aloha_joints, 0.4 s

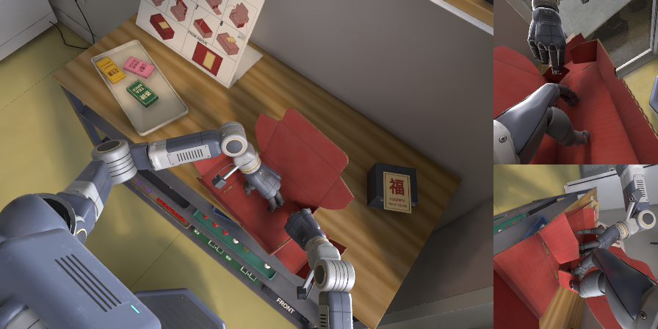R joints 59 57 -88 101 73 -45 -75, 527 -115 874, 67 5 -74, -7 100 0, 0, tips 14 40 124, 23 52 126, 6 51 123, -10 43 56, -22 41 51. L joints 26 57 -67 74 77 -73 -46, 513 25 837, 1 0 -100, -13 99 0, 61, tips 16 -7 124, 24 -84 125, 6 -83 125, -10 -41 63, -21 -39 56. Torso joints 531. Base. Camera 121 -151 1889, 38 23 -89, 65 -76 8
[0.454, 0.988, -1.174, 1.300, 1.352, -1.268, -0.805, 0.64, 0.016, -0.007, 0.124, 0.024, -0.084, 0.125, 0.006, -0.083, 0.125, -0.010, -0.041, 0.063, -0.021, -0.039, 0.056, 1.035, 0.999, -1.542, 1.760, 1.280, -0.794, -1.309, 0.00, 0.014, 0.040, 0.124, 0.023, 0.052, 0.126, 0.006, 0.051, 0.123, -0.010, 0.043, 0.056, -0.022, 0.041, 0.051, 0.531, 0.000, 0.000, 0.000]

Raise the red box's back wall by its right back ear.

[0.450, 0.975, -1.193, 1.289, 1.316, -1.252, -0.790, 0.48, 0.015, -0.012, 0.124, 0.024, -0.083, 0.126, 0.006, -0.083, 0.125, -0.010, -0.041, 0.064, -0.021, -0.039, 0.058, 1.066, 0.952, -1.592, 1.778, 1.188, -0.762, -1.278, 0.00, 0.018, 0.067, 0.113, 0.020, 0.037, 0.119, 0.005, 0.044, 0.119, -0.010, 0.042, 0.056, -0.021, 0.041, 0.051, 0.529, 0.000, 0.000, 0.000]
